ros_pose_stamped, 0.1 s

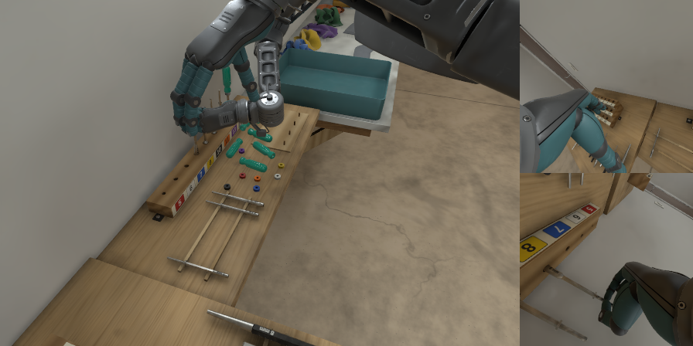R 381 -398 169, 29 -95 -12, 96 29 0, 0, tips 19 38 106, 19 53 108, 7 45 63, -10 43 56. L 514 -7 422, 0 0 -100, -100 0 0, 96, tips 15 12 123, 21 -106 124, 4 -106 125, -13 -107 122. Base. Camera 733 369 667, -46 -60 -65, -79 61 0
right_pose: {position: {x: 0.3813, y: -0.3984, z: 0.1687}, orientation: {x: 0.447, y: 0.599, z: -0.395, w: 0.534}}
right_gripper: {position: 0.0000}
right_thumb: {thumb_x: 0.0185, thumb_y: 0.0376, thumb_z: 0.1062}
right_index: {index_x: 0.0194, index_y: 0.0528, index_z: 0.1083}
right_middle: {middle_x: 0.0067, middle_y: 0.0446, middle_z: 0.0629}
right_ring: {ring_x: -0.0100, ring_y: 0.0433, ring_z: 0.0558}
left_pose: {position: {x: 0.5145, y: -0.0067, z: 0.4217}, orientation: {x: 0.707, y: -0.707, z: 0.000, w: 0.000}}
left_gripper: {position: 0.0960}
left_thumb: {thumb_x: 0.0151, thumb_y: 0.0120, thumb_z: 0.1231}
left_index: {index_x: 0.0211, index_y: -0.1057, index_z: 0.1242}
left_middle: {middle_x: 0.0040, middle_y: -0.1063, middle_z: 0.1253}
left_ring: {ring_x: -0.0125, ring_y: -0.1069, ring_z: 0.1216}
base: {forward: 0.0000, left: 0.0000, turn_left: 0.000}

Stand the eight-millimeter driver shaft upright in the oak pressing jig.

right_pose: {position: {x: 0.3817, y: -0.3987, z: 0.1627}, orientation: {x: 0.447, y: 0.600, z: -0.395, w: 0.534}}
right_thumb: {thumb_x: 0.0197, thumb_y: 0.0434, thumb_z: 0.1037}
right_index: {index_x: 0.0203, index_y: 0.0469, index_z: 0.1047}
right_ring: {ring_x: -0.0100, ring_y: 0.0434, ring_z: 0.0559}
left_pose: {position: {x: 0.5145, y: -0.0068, z: 0.4218}, orientation: {x: 0.707, y: -0.707, z: 0.000, w: 0.000}}
